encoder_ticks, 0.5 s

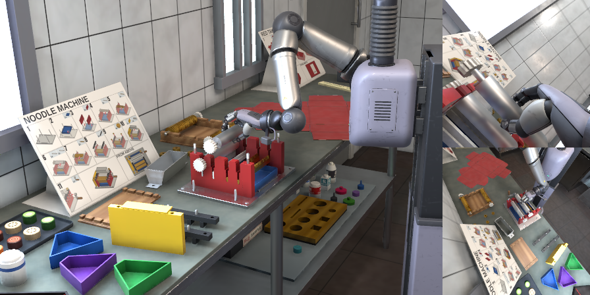R joints 125 -1 51 126 -130 -105 148, 461 8 147, 64 -22 -73, 69 -25 68, 29, tips 12 18 105, 20 59 105, 5 59 105, -8 36 47. Torso joints 770. Base. Camera 138 1608 714, 20 -92 -35, -98 -20 -3
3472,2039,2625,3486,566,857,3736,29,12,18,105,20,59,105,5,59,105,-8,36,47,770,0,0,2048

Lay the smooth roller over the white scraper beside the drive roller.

3438,2019,2597,3471,544,852,3770,14,14,43,97,19,47,102,5,48,101,-8,36,47,771,0,0,2048
